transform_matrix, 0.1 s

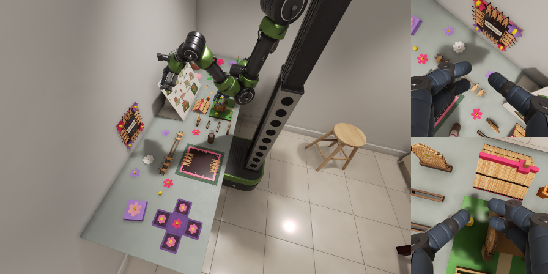R 284 91 118, 50 7 -86, 31 -95 10, 20, tips 0 -19 146, 12 18 146, -12 18 147. L 482 399 420, 43 30 -85, 57 -82 0, 20, tips 0 19 145, 12 -18 147, -12 -18 147. Base. Camera 143 1017 935, 13 -60 -79, -96 -27 5
right matrix: 0.807 0.309 0.504 0.284 0.316 -0.946 0.074 0.091 0.499 0.100 -0.861 0.118; gripper: 0.020; thumb: 0.000 -0.019 0.146; index: 0.012 0.018 0.146; middle: -0.012 0.018 0.147
left matrix: 0.700 0.570 0.430 0.482 0.485 -0.821 0.301 0.399 0.525 -0.002 -0.851 0.420; gripper: 0.020; thumb: 0.000 0.019 0.145; index: 0.012 -0.018 0.147; middle: -0.012 -0.018 0.147
base: 0.000 0.000 0.000

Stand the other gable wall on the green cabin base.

right matrix: 0.722 0.499 0.480 0.299 0.477 -0.861 0.177 0.110 0.501 0.101 -0.859 0.116; thumb: 0.000 -0.019 0.145
left matrix: 0.700 0.570 0.430 0.482 0.485 -0.821 0.300 0.399 0.525 -0.002 -0.851 0.420; thumb: 0.000 0.019 0.146
